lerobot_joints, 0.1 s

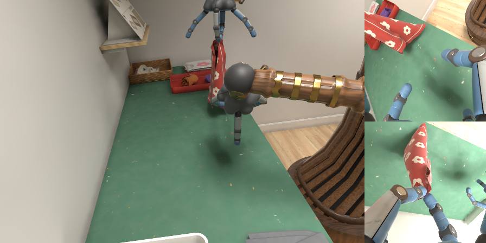R joints 44 97 -97 110 94 -72 0, 661 -129 384, 6 13 -99, 41 90 14, 0, tips 0 -10 179, 141 0 160, -1 9 176, -140 0 160. L joints 55 48 -78 85 95 -86 10, 654 149 210, -18 -73 -66, -97 25 0, 90, tips 0 55 179, 139 0 161, 0 -55 179, -140 0 160. Torso joints 480. Base. Camera 867 926 644, 0 -85 -52, -99 7 -10
{"right_j1.pos": 43.8, "right_j2.pos": 97.4, "right_j3.pos": -97.3, "right_j4.pos": 109.9, "right_j5.pos": 94.2, "right_j6.pos": -72.4, "right_j7.pos": -0.3, "right_grip.pos": 0, "right_thumb_x.pos": 0.0, "right_thumb_y.pos": -10.0, "right_thumb_z.pos": 178.7, "right_index_x.pos": 140.6, "right_index_y.pos": 0.3, "right_index_z.pos": 160.3, "right_middle_x.pos": -0.6, "right_middle_y.pos": 9.0, "right_middle_z.pos": 176.4, "right_ring_x.pos": -140.2, "right_ring_y.pos": 0.2, "right_ring_z.pos": 160.5, "left_j1.pos": 54.7, "left_j2.pos": 48.4, "left_j3.pos": -78.2, "left_j4.pos": 85.3, "left_j5.pos": 95.2, "left_j6.pos": -86.2, "left_j7.pos": 10.3, "left_grip.pos": 46, "left_thumb_x.pos": 0.0, "left_thumb_y.pos": 54.8, "left_thumb_z.pos": 179.0, "left_index_x.pos": 139.5, "left_index_y.pos": 0.2, "left_index_z.pos": 160.8, "left_middle_x.pos": -0.1, "left_middle_y.pos": -54.6, "left_middle_z.pos": 178.8, "left_ring_x.pos": -140.4, "left_ring_y.pos": -0.1, "left_ring_z.pos": 160.4, "t1.pos": 479.7, "forward.pos": 0.0, "left.pos": 0.0, "turn_left.pos": 0.0}

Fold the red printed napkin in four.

{"right_j1.pos": 44.1, "right_j2.pos": 99.1, "right_j3.pos": -95.9, "right_j4.pos": 109.9, "right_j5.pos": 96.4, "right_j6.pos": -73.3, "right_j7.pos": -0.7, "right_grip.pos": 0, "right_thumb_x.pos": 0.0, "right_thumb_y.pos": -5.5, "right_thumb_z.pos": 176.3, "right_index_x.pos": 140.5, "right_index_y.pos": 0.3, "right_index_z.pos": 160.4, "right_middle_x.pos": -0.4, "right_middle_y.pos": -0.7, "right_middle_z.pos": 170.6, "right_ring_x.pos": -139.5, "right_ring_y.pos": 0.2, "right_ring_z.pos": 160.4, "left_j1.pos": 56.9, "left_j2.pos": 44.8, "left_j3.pos": -77.0, "left_j4.pos": 84.7, "left_j5.pos": 97.4, "left_j6.pos": -84.9, "left_j7.pos": 9.0, "left_grip.pos": 46, "left_thumb_x.pos": 0.0, "left_thumb_y.pos": 54.8, "left_thumb_z.pos": 179.0, "left_index_x.pos": 140.0, "left_index_y.pos": 0.2, "left_index_z.pos": 160.3, "left_middle_x.pos": -0.1, "left_middle_y.pos": -54.4, "left_middle_z.pos": 178.8, "left_ring_x.pos": -139.9, "left_ring_y.pos": -0.1, "left_ring_z.pos": 160.0, "t1.pos": 481.3, "forward.pos": 0.0, "left.pos": 0.1, "turn_left.pos": 0.0}
